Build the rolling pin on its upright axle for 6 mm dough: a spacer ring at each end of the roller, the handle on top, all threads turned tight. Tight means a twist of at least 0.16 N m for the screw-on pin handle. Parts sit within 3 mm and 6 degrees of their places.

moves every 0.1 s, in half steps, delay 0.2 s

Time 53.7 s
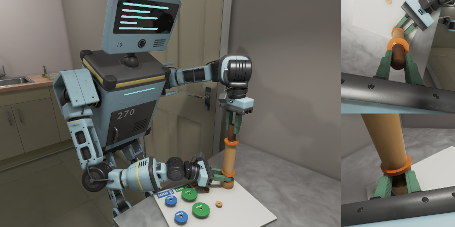C520 R559628418598519503503501400025e429628419 L557578419500600499464501593025e561538495

L500502500503604499500e497500496
L500502500501604498500
L500502500500604500500
L500502500502604501500
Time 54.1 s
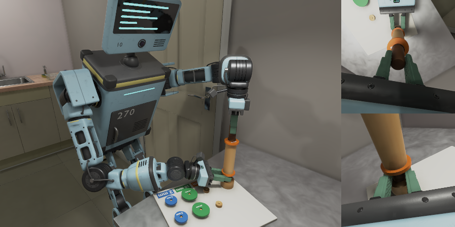C520 R559628418598519503503501400025e429628419 L557578419500600499542501591025e561539495

L501502498503604499500
L500502500501596498500
L500502500500558500500
L500502500500520500500
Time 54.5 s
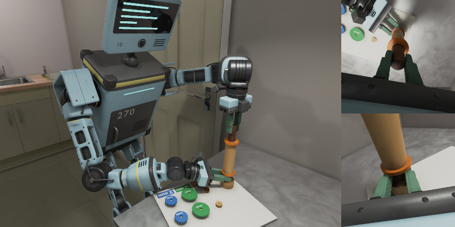C520 R559628418598519503503501400025e429628419 L557578419500600499594500535025e562540494

hold
hold
L500502500501454498511
L500502500500410500500
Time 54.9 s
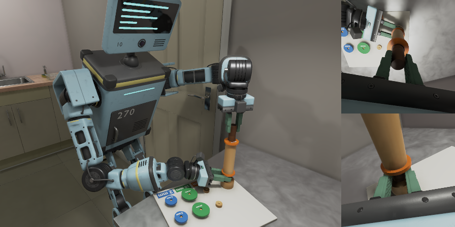C520 R559628418598519503503501400025e429628419 L557578419500600499598500518025e562540495

L501500498500394500500e498488504
L500498500500394500500
L498498499498394499500
L500500500499394497500
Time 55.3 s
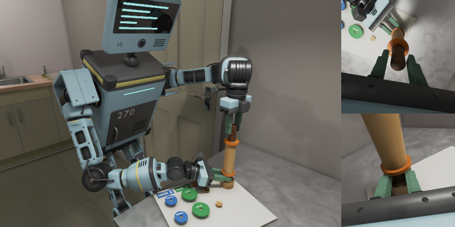C520 R559628418598520503503501400025e429628419 L557579419500600499568501573036e561539495

L500500500500396500500
L500500500500396500500
L500500500500394500500
L500500500498394499500
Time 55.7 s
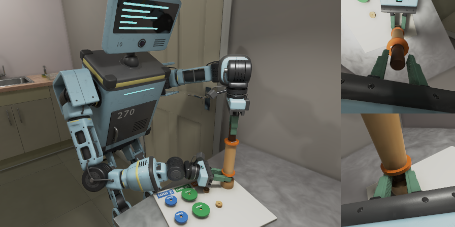C520 R559628418598520503503501400025e429628419 L557579419500600499495501600036e561538495

L500500500498394499500
L500500500500394500500e499488502
L500500500500394500500
L500498500498394499500
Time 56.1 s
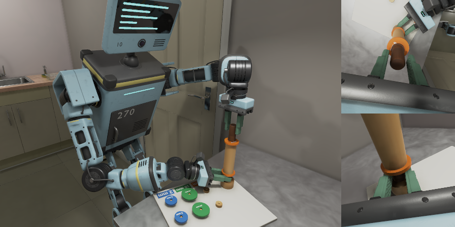C520 R559628418598520503503501400025e429628419 L557579419500600499424501565036e561536495

L500500500498396499500
L500500500500396500500
L500500500500394500500
L500500500500394500500
